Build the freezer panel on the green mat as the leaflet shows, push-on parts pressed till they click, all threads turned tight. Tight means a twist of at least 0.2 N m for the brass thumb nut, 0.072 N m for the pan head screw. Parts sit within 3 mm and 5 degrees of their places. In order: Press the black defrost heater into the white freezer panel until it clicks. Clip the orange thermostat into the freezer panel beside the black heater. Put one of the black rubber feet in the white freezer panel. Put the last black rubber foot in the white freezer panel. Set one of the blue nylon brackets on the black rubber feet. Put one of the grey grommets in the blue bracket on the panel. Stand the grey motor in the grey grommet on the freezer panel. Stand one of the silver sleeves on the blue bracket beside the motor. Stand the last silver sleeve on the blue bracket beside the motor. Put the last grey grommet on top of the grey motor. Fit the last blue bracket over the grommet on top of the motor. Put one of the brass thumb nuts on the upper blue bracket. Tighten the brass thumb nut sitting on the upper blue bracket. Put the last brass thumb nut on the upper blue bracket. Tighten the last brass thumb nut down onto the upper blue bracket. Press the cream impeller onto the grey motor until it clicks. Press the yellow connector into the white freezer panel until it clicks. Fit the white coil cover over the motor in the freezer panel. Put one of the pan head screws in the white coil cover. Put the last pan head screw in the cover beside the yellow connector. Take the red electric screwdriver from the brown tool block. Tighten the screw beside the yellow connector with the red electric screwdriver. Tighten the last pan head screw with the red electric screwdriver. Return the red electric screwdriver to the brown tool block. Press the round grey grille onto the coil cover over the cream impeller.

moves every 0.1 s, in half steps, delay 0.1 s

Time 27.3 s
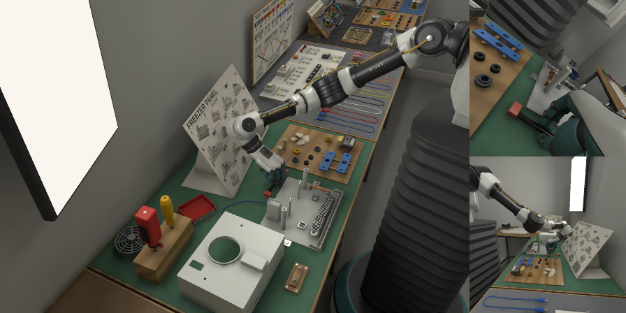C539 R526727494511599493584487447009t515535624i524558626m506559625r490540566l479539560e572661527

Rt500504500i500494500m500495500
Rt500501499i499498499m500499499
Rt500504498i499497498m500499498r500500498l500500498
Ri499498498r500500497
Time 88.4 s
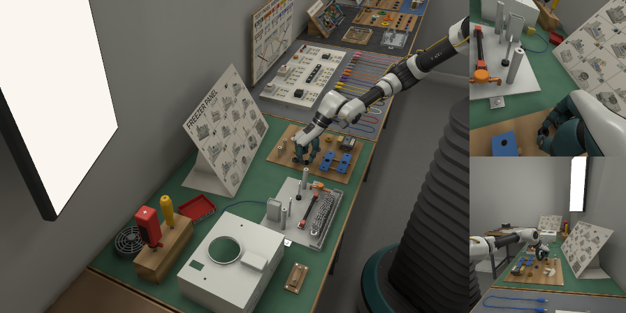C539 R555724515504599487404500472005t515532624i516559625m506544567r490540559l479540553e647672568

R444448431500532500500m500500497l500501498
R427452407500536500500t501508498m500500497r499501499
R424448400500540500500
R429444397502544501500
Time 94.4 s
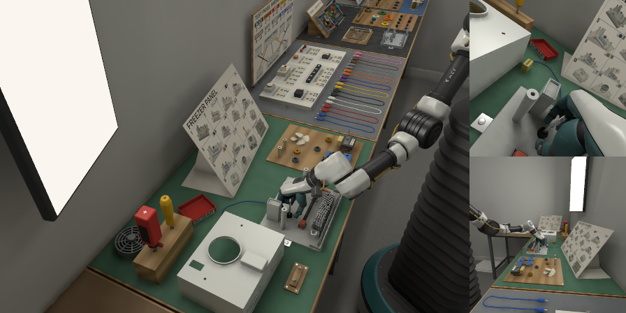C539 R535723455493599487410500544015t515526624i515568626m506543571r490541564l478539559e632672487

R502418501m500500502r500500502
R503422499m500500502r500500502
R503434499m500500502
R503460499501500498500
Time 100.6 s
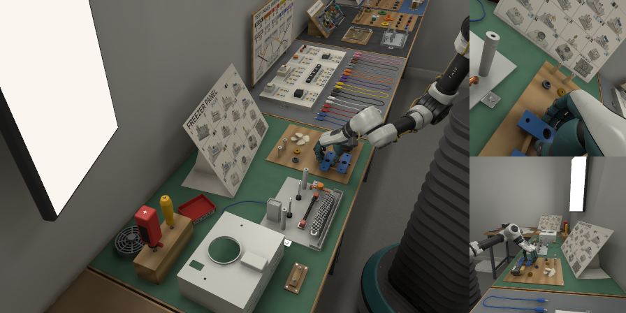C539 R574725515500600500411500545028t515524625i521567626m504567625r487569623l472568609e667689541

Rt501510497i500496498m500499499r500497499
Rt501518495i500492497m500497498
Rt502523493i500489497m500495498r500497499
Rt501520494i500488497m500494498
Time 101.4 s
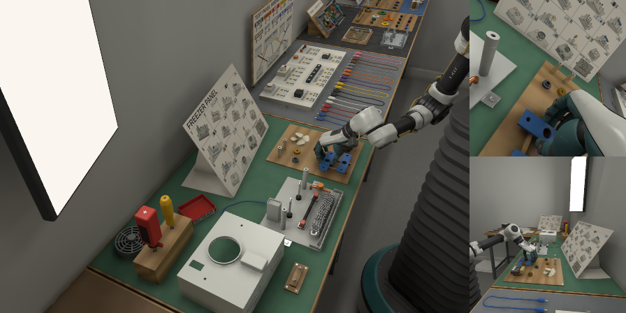C539 R574725515500600500411500545025t515527624i520566625m504566625r487566621l472563609e667689541

R488440470502502501500
R472416443
R462412422502502501500
R453414408502502501500
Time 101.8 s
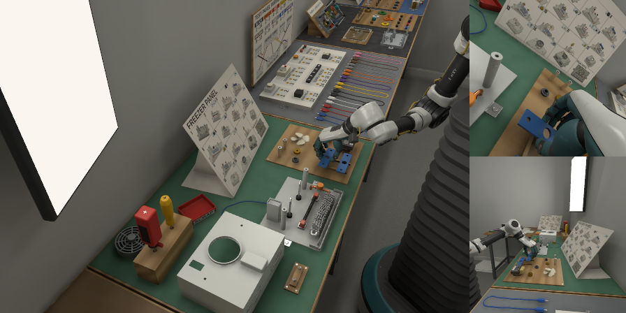C539 R571714509499600500411499546025t515527624i520566625m505567625r487566621l472563609e660690528

R450418405501502503500
R441424406
R432434407
R422456405502498501500
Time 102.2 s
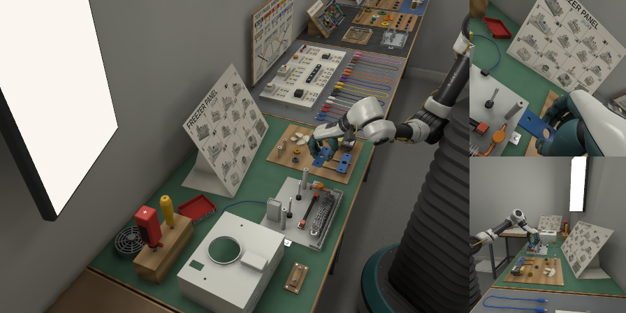C539 R560700491498600501412498547025t515527624i520566625m505566625r487566621l472563609e647686506

R418480404
R422508399499496502500
R429528402499494502500
R449546419499494502500
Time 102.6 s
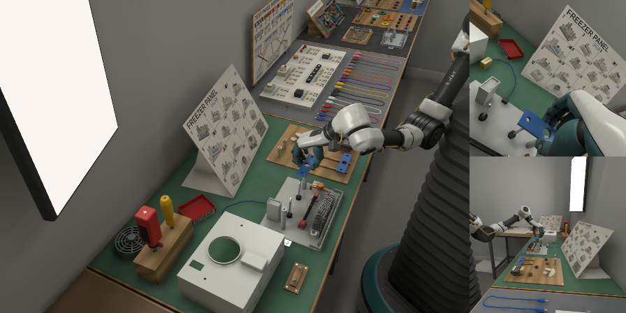C539 R545697473498600502411498545025t515527624i520566625m505566625r487566621l472563609e635676491

R467550445499494502500
R488536474
R497516490
hold
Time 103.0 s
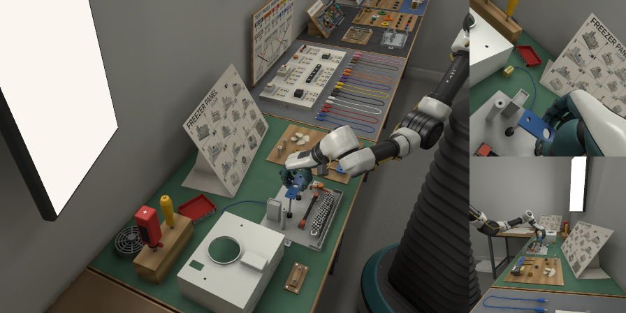C539 R538705463498600502409498542025t515527624i520566625m505566625r487566621l472563609e633672487

R504498499499500502500
hold
hold
R502498501
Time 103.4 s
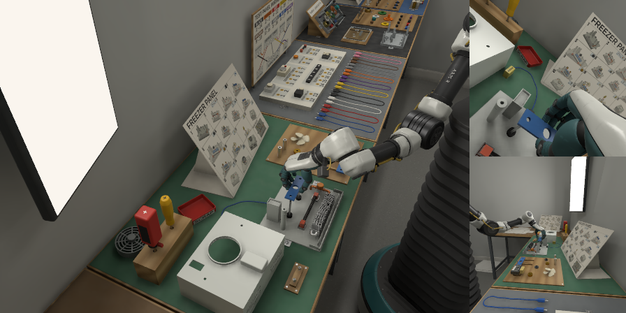C539 R538706463497600501409497542025t515527624i520566625m505566625r487566621l472563609e633672487

R504502501501500498500
R504504501501502496500
R504506499
R503506499
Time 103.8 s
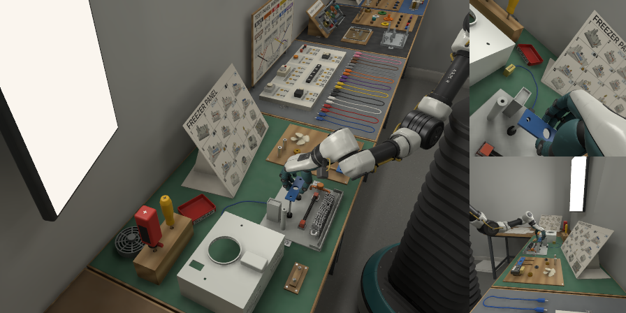C539 R539707463499600502410498543025t515527624i520566625m505566625r487566621l472563609e633672487

R503506499
hold
R504500501
hold
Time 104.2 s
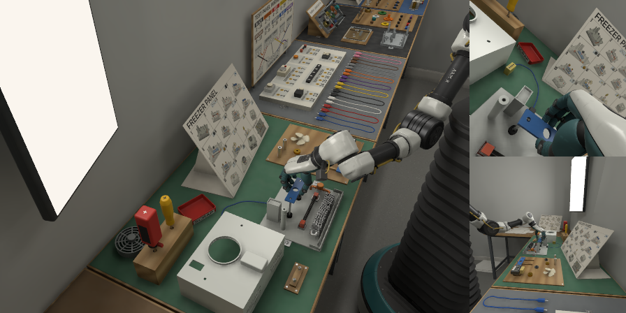C539 R539708463499600502410498543025t515527624i520566625m505566625r487566621l472563609e633672487

hold
R503496499
hold
Ri500488497m500493497
hold
R504494499
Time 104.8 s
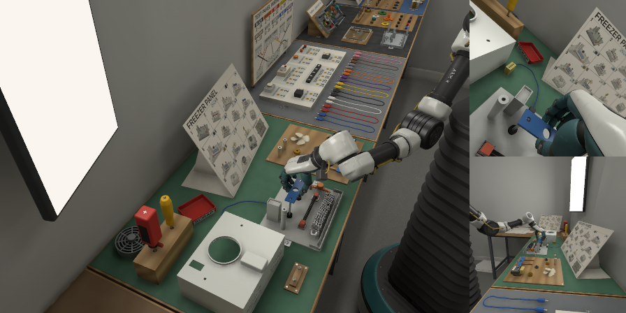C539 R539709463499600502410498543025t515527624i521566625m504566625r487566621l472563609e633672487

hold
hold
hold
R503516499502500501500
R502536501
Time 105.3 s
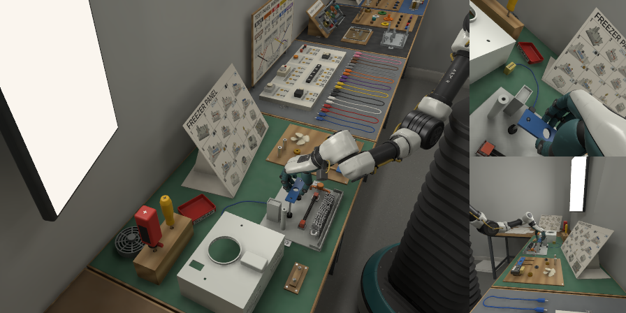C539 R539708463499600502410498543025t515527624i521566625m504566625r487566621l472563609e633672487

R502552501
R502552501500498500500
R503550499t500520494i500487496r501500501
R503544499
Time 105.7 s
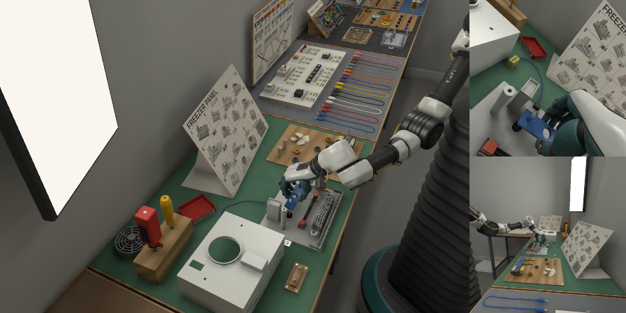C539 R539718463499600503409498542025t515527624i521566625m504566625r487566621l472563609e634673488

R502530501
R502516501r500498500
R503506499
R503500499
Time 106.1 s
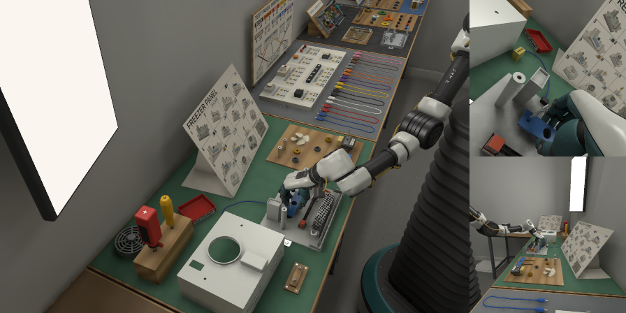C539 R539724463499600503409498542025t515527624i522566625m504566625r488566622l472563609e633673488

hold
Rt501520494r500497499
hold
Rt500510498i500494499m500496499r500499500
Rt499500500i500500501m500500501r500501500
Rt500498500i500502500m500502500r500503500l500502500
Rt500496500i500504500m500504500r500505500l500505500
Rt500494500i500507499m500507499r500508500l500512500
Rl500511500
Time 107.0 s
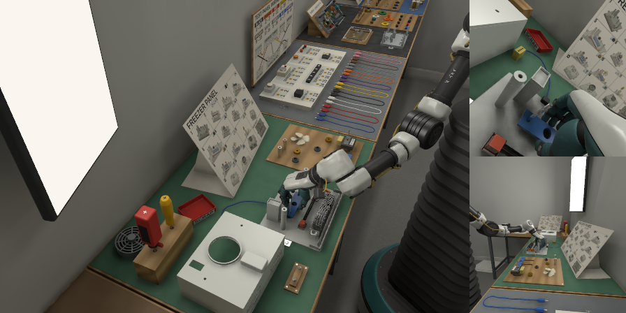C539 R539725463499600503409498542031t515523624i522569626m504569625r488569622l472567609e633673488

Rt500497500m500503500
Ri499501500
hold
hold
R502464501t500501500i500499500m500499500r500499500l500499500
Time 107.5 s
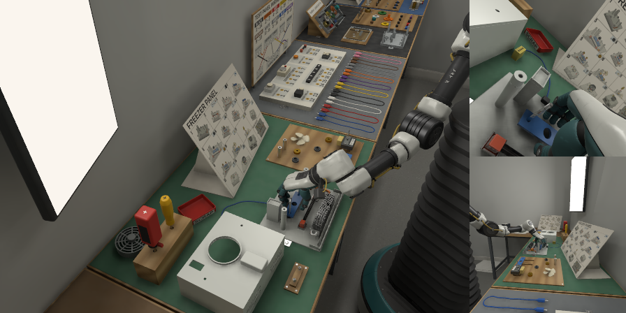C539 R539725463499600503409498542040t515519624i521574625m504574625r488575622l472576609e633673488

R504430506500498500500
R511400521500494500500i500499500
R520396544501488498500t500501500
R530402570502480501500
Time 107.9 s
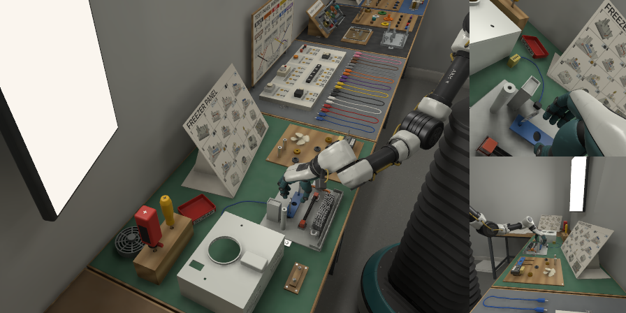C539 R540712466499600503408498540038t515520624i521573625m504573625r488574622l472575609e635675491

R535416590500474500500
R545442604501474498500
R549460610501476498500
R559484611501482498500
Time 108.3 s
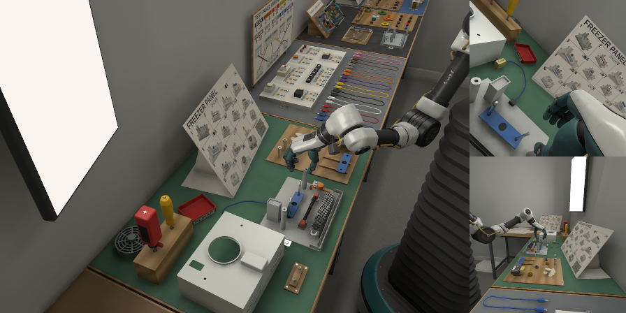C539 R546698483499600502403498526037t515521624i521573625m504573625r488574622l472575609e639683508

R563502608498488499500
R566522605498498499500
R564534604499504497500
R558538604499512497500
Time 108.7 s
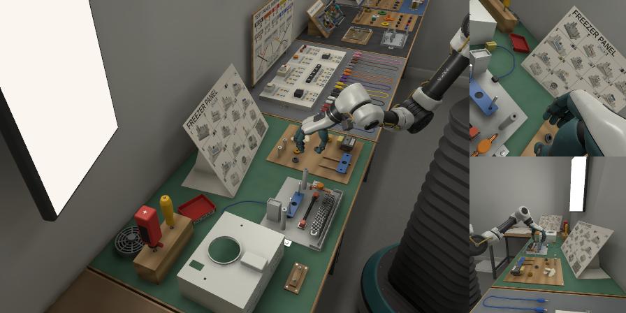C539 R558700504499600502402498519037t515521624i521573625m504573625r488574622l472575609e648686536

R551538606499520497500
R540538611498530499500
R531540607500534500500
R520546586500530500500
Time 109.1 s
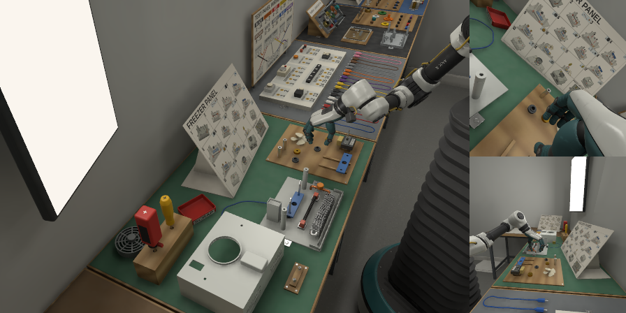C539 R567708524500600500406500533037t515521624i521573625m504573625r488574622l472575609e654676566

R512548554500522500500
R506534524
R502514505
hold
